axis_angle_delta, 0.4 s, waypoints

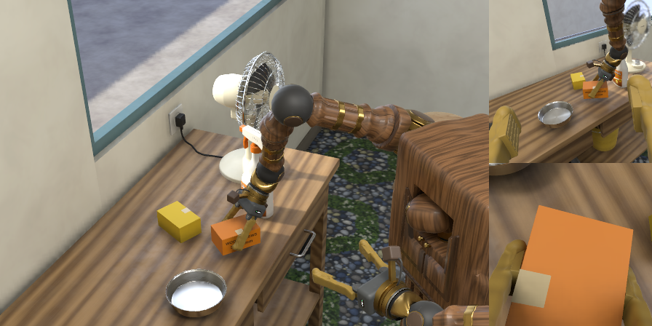R 451 -414 60, 57 6 -82, 11 -99 0, 79. L 398 92 350, 23 -97 -7, -96 -24 11, 100. Camera 892 954 1190, -28 -80 -53, -94 35 -3

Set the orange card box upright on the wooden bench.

right position: -1.7 -4.6 -0.2; rotation: 0.01 0.02 -1.00 25.0; gripper: 5.8
left position: 0.0 0.0 0.0; rotation: 0.03 -0.36 0.93 0.1
